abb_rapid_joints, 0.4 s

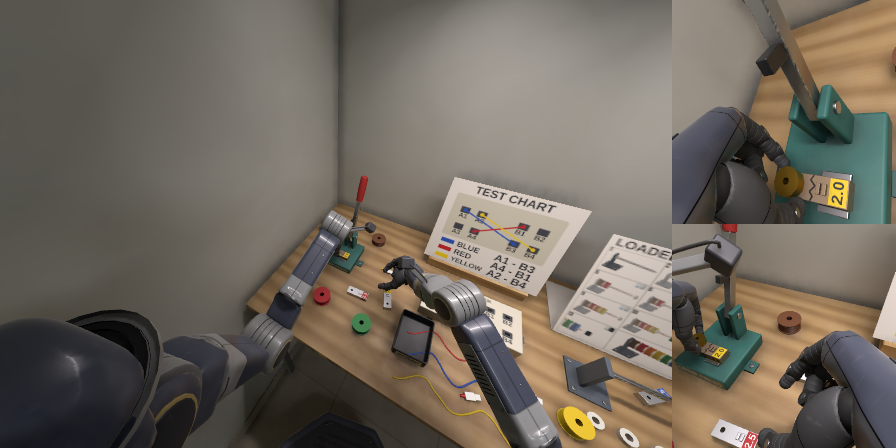R joints 40 27 -70 107 22 -63 58, 493 -3 128, 5 60 -80, 100 -9 0, 26, tips 15 18 124, 15 75 126, 6 43 74, -10 40 66, -22 39 59. L joints 1 34 -15 74 -13 -78 37, 614 176 62, -1 0 -100, -92 -40 1, 16, tips 14 -25 124, 15 -69 125, 7 -44 68, -10 -40 60, -22 -40 54. Torso joints 599. Base. Camera 112 24 666, 70 21 -68, 29 -96 0
T_ROB_R: MoveAbsJ [40.3,26.7,-70.5,106.6,22.1,-63.2,58.0], vmax, fine, tool0;
T_ROB_R: g_MoveTo 25.9;
T_ROB_R: Set_thumb [15.2,18.2,124.0];
T_ROB_R: Set_index [15.0,74.9,125.5];
T_ROB_R: Set_middle [6.1,43.3,74.3];
T_ROB_R: Set_ring [-9.6,40.1,66.3];
T_ROB_R: Set_little [-21.6,39.1,59.4];
T_ROB_L: MoveAbsJ [0.8,34.5,-15.4,74.3,-13.4,-78.4,37.0], vmax, fine, tool0;
T_ROB_L: g_MoveTo 16.3;
T_ROB_L: Set_thumb [14.0,-25.1,123.7];
T_ROB_L: Set_index [15.1,-69.0,125.2];
T_ROB_L: Set_middle [6.5,-43.7,67.8];
T_ROB_L: Set_ring [-9.8,-39.7,60.1];
T_ROB_L: Set_little [-21.7,-39.7,54.3];
Set_torso [599.4];
Set_base [0.0,0.0,0.0];

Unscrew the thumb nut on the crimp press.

T_ROB_R: MoveAbsJ [40.2,26.7,-70.4,106.5,22.1,-63.2,58.1], vmax, fine, tool0;
T_ROB_R: g_MoveTo 26.3;
T_ROB_R: Set_thumb [15.4,18.3,124.1];
T_ROB_R: Set_index [14.9,75.1,125.6];
T_ROB_R: Set_middle [6.0,44.1,74.2];
T_ROB_R: Set_ring [-9.5,40.2,66.1];
T_ROB_R: Set_little [-21.4,39.1,58.9];
T_ROB_L: MoveAbsJ [13.5,36.4,-16.0,71.4,24.3,-72.8,-23.5], vmax, fine, tool0;
T_ROB_L: Set_thumb [15.0,-26.4,124.2];
T_ROB_L: Set_index [15.1,-66.9,125.1];
T_ROB_L: Set_middle [6.5,-43.7,73.9];
T_ROB_L: Set_ring [-9.8,-40.2,65.3];
T_ROB_L: Set_little [-20.7,-38.6,58.9];
Set_base [0.1,0.0,0.0];
